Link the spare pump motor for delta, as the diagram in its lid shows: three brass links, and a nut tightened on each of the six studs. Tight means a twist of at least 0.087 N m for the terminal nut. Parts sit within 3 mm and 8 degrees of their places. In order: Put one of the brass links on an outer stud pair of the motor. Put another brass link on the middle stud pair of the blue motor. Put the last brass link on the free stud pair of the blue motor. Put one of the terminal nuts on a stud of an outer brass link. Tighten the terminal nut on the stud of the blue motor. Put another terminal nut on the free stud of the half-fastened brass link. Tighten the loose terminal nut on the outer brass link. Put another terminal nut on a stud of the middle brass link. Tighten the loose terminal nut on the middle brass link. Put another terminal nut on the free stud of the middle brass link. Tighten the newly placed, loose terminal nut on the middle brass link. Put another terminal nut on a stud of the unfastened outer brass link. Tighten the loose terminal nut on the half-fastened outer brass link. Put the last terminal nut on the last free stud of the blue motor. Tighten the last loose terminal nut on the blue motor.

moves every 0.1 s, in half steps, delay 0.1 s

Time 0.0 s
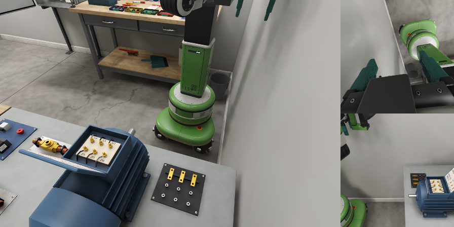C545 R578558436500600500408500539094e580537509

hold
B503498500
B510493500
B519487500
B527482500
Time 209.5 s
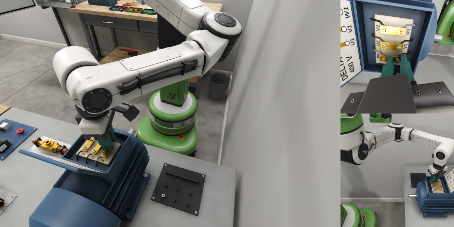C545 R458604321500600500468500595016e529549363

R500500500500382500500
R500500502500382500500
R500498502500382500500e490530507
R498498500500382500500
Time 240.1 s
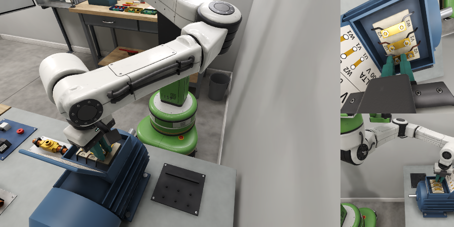C545 R456604314500600500526500597016e526541357

R500500500500380500500
R500500500500380500500
R500500500500382500500e496520504
R500498500500382500500
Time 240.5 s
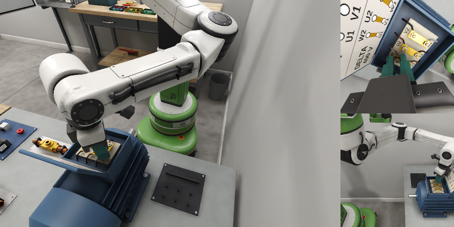C545 R456604313500600500434500575016e525546359

R500498500500382500500
R500500500500380500500e494524504
R498500500500380500500
R498500502500382500500
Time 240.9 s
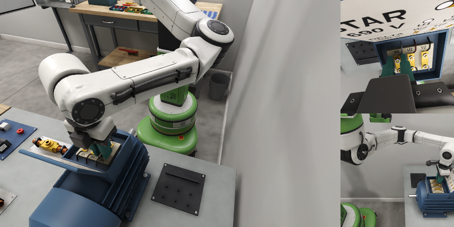C545 R456604313500600500400500497016e524551360

R500500502500382500500e490532509
R500500500500382500500
R500500500500382500500e488530507
R500500500500380500500
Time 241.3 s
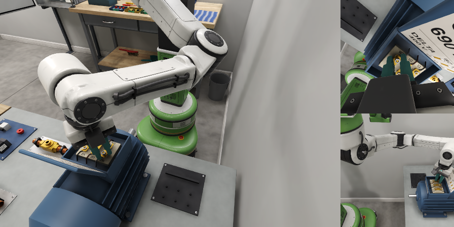C545 R456604313500600500438500422016e522558361

R500498500500380500500e486534509
R498500500500382500500
R500500500500388500500e484532509
R500500500500426500500
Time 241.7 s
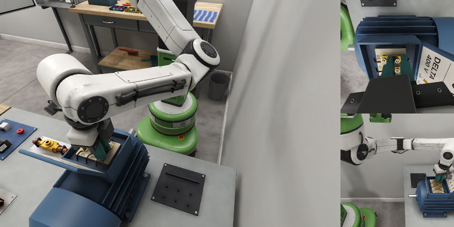C545 R456604313500600500508500400016e519566363

R500498500500470500500
hold
hold
R500500500500500500484
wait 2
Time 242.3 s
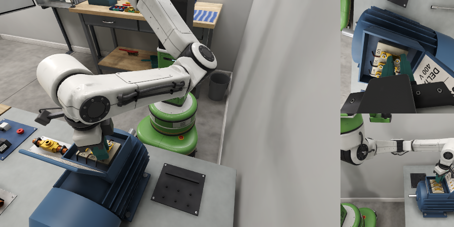C545 R456604313500600500521500402016e518567364

hold
hold
hold
R500498500498506500500
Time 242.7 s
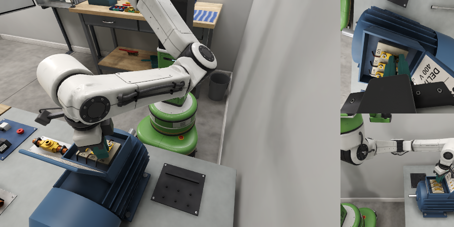C545 R456604313500600500521500402009e518567364

R500498500498544500500e525444485
R500500500500590500500e535418478
R500500500500612500500
R500500500500618498500e513458487
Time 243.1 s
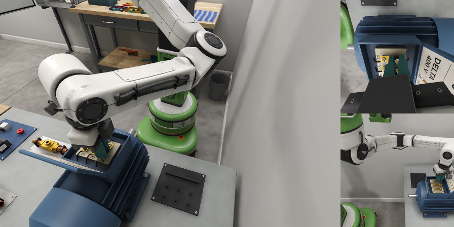C545 R456604313500600500458500409009e523556361

R500500500500620498500
R500498500500620500500e508466492
R500498500500618500500
R500498500500618500500e506472494
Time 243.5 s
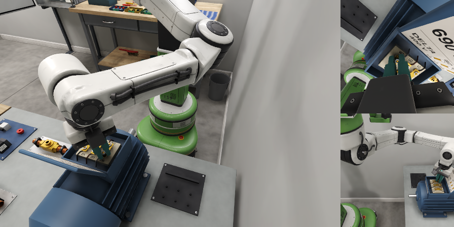C545 R456604313500600500407500464009e525549359

R500498500500618500500
R500498500500620500500e506470494
R500498500500618500500
R500498500500614500500
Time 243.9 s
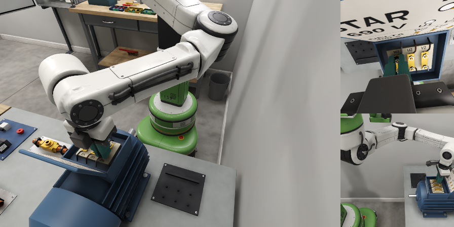C545 R456604313500600500417500557009e525543358

R500498500500614500500
R500498500500618500500
R500498500500618500500
R500498500500618500500
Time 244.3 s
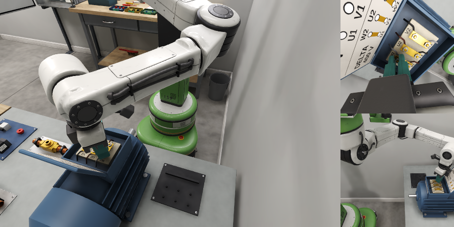C545 R456604313500600500489500599009e526540357

R500498500500620500500e502480496
R500498500500620500500
R500498500500618500500e502478496
R500498500500618500500
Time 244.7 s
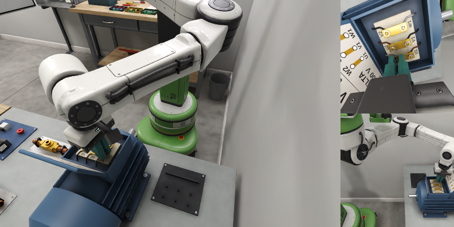C545 R456604313500600500561500579009e526536356

R500498500500618500500
R500498500500620500500
R500498500500620500500
R500498500500616500500
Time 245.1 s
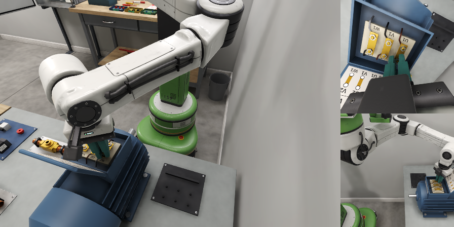C545 R456604313500600500600500504009e526534356

R500498500500580500500
R500498500500534500500
hold
hold
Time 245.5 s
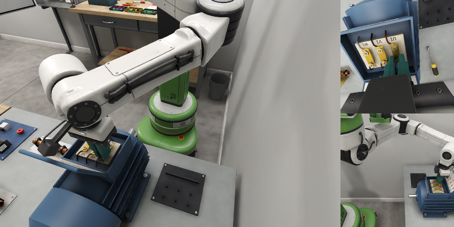C545 R456604313500600500595500469009e526534356

R500498500500498500510
R500498500500498500507
R500498500500500500500
hold
R500500502500498500500
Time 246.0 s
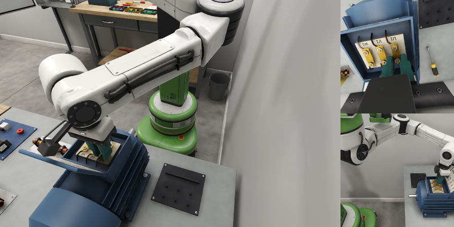C545 R456604313500600500595500469019e526534356

R500500502500460500500
R500500500500414500500
R500498500500388500500e502512504
R502498500500382500500
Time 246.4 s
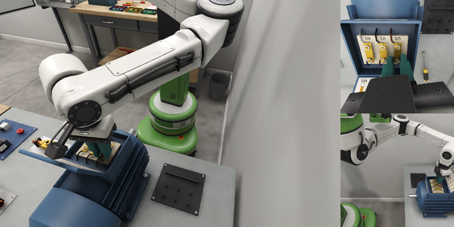C545 R456604313500600500600500509016e526536356

R500498502500382500500
R500500502500382500500e500516504
R500500500500382500500
R500500500500380500500
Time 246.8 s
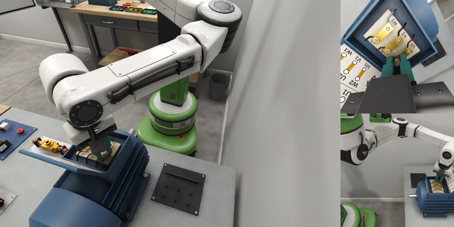C545 R456604313500600500557500582016e526540357

R500500502500380500500e498518504
R500500502500382498500
R500500500500382500500
R498500500500382500500e496524504
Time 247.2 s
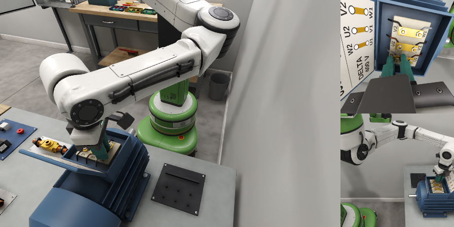C545 R456604314500600500463500593016e525545358

R500498500500380500500
R500498500500380500500
R500500500500382500500e494526506
R500500502500382500500
